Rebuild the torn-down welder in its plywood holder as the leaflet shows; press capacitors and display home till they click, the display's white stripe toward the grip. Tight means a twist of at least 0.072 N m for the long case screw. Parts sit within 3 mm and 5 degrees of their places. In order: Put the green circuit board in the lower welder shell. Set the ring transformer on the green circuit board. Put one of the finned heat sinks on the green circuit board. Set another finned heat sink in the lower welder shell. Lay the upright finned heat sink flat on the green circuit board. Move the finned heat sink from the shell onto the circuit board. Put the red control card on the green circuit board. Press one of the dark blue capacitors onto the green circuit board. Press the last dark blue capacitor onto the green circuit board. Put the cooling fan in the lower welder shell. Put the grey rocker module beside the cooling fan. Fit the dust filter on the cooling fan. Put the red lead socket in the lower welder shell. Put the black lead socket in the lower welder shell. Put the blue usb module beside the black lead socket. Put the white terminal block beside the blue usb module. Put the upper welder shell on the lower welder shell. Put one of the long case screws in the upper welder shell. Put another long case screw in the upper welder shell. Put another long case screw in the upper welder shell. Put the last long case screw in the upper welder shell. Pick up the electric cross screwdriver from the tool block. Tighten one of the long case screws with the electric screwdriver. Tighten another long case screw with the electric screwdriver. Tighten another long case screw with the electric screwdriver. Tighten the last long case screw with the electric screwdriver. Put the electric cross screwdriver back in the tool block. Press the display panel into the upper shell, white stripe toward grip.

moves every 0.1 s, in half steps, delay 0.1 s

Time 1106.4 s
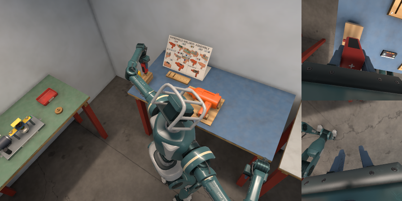C553 R603829343499600501585501448038e562778280 L445823586499600499584501445042e431764512

hold
hold
L501500498500500500518
hold
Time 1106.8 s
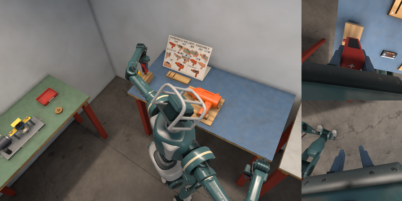C553 R603829343499600501585501448038e562778280 L445823586499600499584500445042e431764512

hold
hold
L500498500
L500488500
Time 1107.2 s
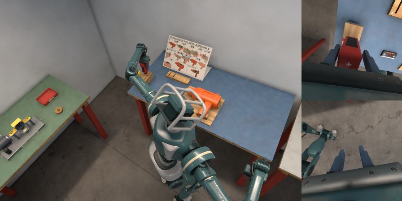C553 R603829343499600501585501448038e562778280 L445823586499600499584500445060e431764512

L500472500
L500444500
L504422497500500500504
L518420487
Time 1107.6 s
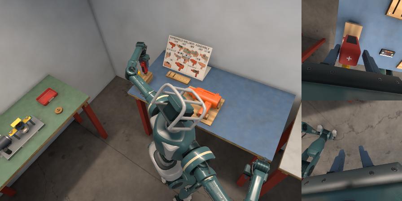C553 R603829343499600501585501448038e562778280 L445817586499600499584500445060e432762512

L538436472
L560466456
L572500444
L573528438500502500500
